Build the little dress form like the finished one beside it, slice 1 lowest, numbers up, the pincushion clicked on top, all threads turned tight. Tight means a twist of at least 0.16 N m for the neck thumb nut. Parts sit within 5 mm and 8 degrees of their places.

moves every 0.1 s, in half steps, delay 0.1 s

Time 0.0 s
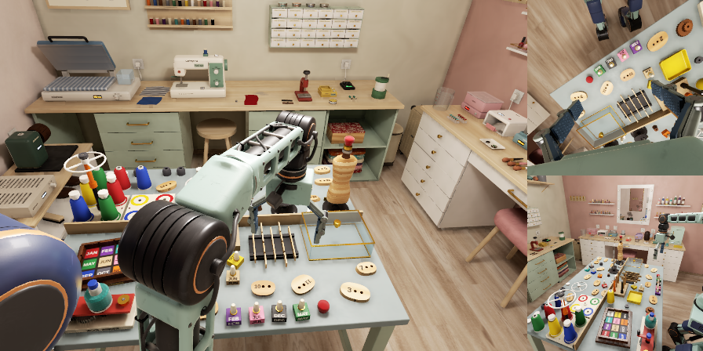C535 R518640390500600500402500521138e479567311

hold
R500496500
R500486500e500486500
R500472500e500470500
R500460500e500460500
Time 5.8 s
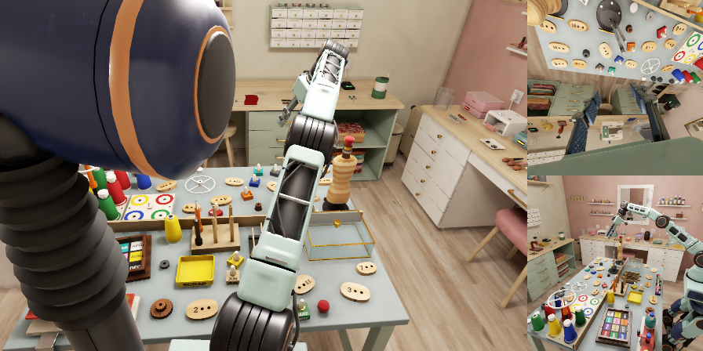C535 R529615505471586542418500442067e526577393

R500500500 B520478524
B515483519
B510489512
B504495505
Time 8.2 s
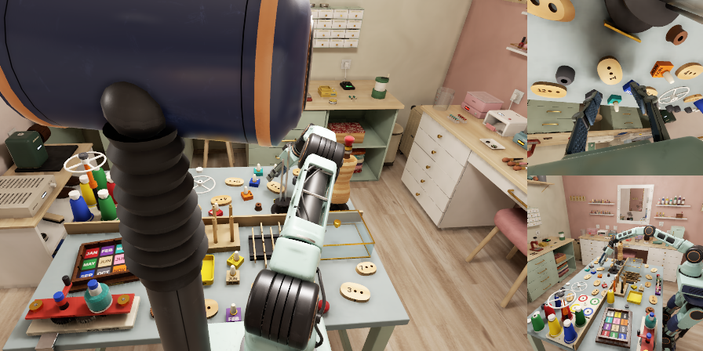C535 R522687523463584540427500432067e538599413

hold
hold
R501520498
R503538499501500498500
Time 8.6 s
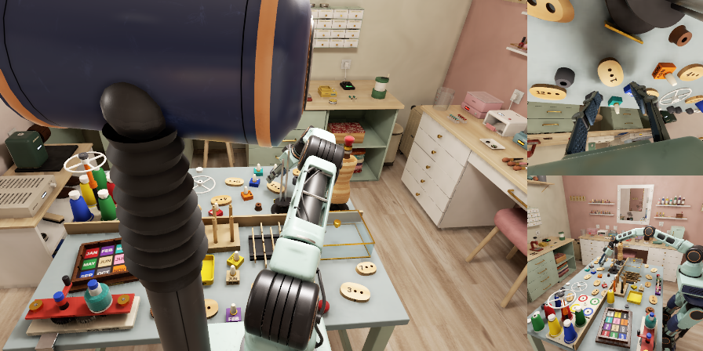C535 R522688524463584540427500432067e538600414

R502546501
R500544500
R500532500
R502520501
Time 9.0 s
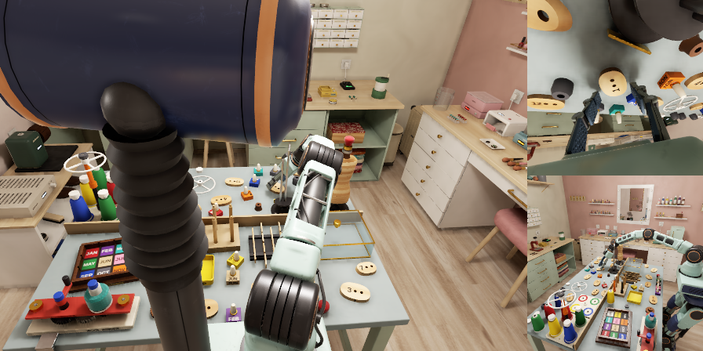C535 R522697523464584540427501432067e538605415

R502508501
hold
hold
hold
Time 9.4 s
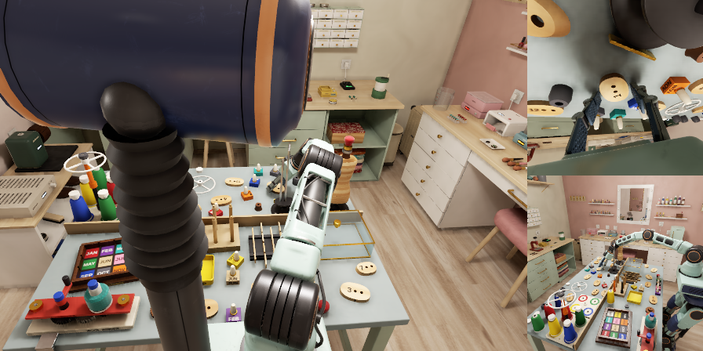C535 R522700524464584540427501432067e538607415

R500500500500500500483
hold
hold
hold
hold
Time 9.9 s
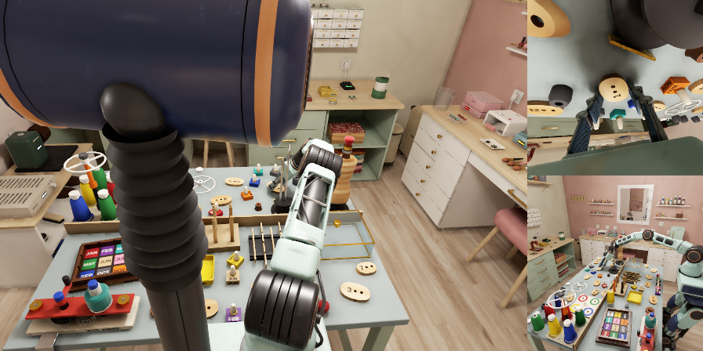C535 R522700524464584540427501432056e538607415

hold
R500494500500500500490
R500472500
R504444500500504500500
